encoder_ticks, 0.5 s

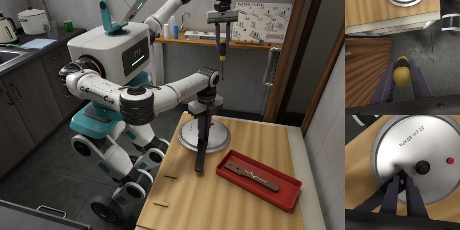R joints 95 23 -98 95 -86 84 -72, 454 -67 64, 0 0 -100, 59 80 0, 15. L joints 146 55 -122 101 -59 92 137, 433 288 294, 12 -8 -99, -99 -12 -11, 29. Torso joints 203. Base. Camera 619 -764 686, -32 74 -59, 93 38 -3
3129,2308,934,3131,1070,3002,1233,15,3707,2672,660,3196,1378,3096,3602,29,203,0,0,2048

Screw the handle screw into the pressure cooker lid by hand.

3117,2313,947,3137,1059,3009,515,15,3707,2672,660,3196,1378,3097,3602,0,203,0,0,2048
